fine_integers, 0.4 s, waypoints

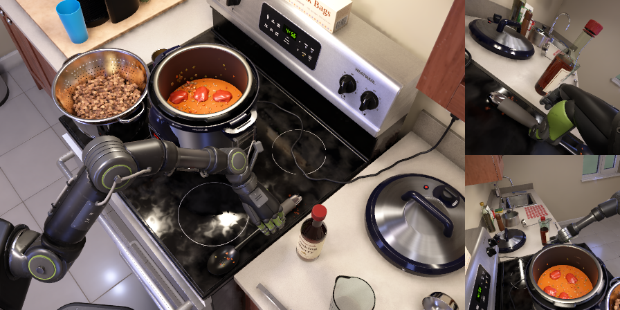R 293 -626 56, 12 -13 -99, -70 -71 1, 48, tips 16 18 113, 25 82 114, 6 83 114, -11 83 111, -28 83 97. Camera -281 -598 1198, 55 7 -83, 9 -100 -2
29289,-62626,5624,28282,-11635,2392,4786,1620,1827,11346,2476,8213,11368,646,8254,11422,-1133,8326,11135,-2845,8324,9717

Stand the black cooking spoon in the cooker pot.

29335,-62520,5544,28298,-11607,2355,4539,1620,2177,11296,2477,8069,11371,650,8288,11442,-1133,8126,11135,-2845,8124,9717
